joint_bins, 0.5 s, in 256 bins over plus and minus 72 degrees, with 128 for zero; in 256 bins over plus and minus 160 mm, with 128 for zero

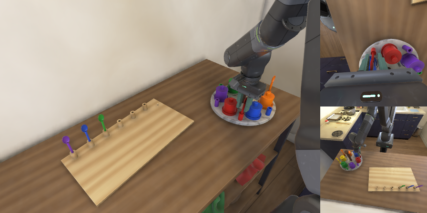R joints 24 42 89 0 49 58, 478 -261 89, -1 0 -100, 99 14 -1, 24. Torso joints 503. Base. Camera 99 313 631, 68 -36 -64, -52 -85 -7

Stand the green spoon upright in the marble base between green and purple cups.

128 119 124 128 141 128 56 128 128 128 128
